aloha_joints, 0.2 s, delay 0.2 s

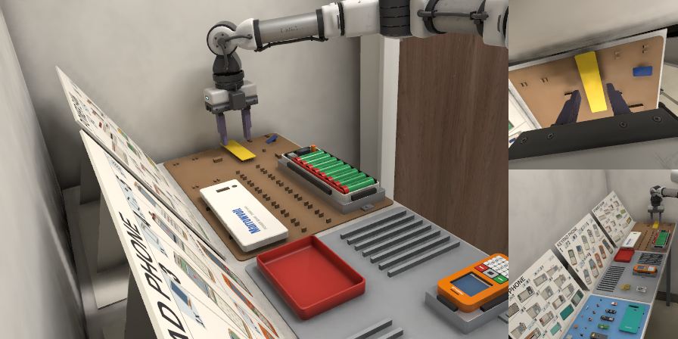R joints 73 90 -94 68 -89 86 -121, 732 -402 42, 1 0 -100, -90 -43 -1, 48. Torso joints 615. Base. Camera 670 556 405, 3 -90 -43, -99 2 -10
[1.283, 1.565, -1.640, 1.195, -1.550, 1.498, -2.104, 0.44, 0.615, 0.000, 0.000, 0.000]

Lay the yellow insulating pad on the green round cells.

[1.280, 1.536, -1.660, 1.190, -1.570, 1.468, -2.101, 0.44, 0.615, 0.000, 0.000, 0.000]
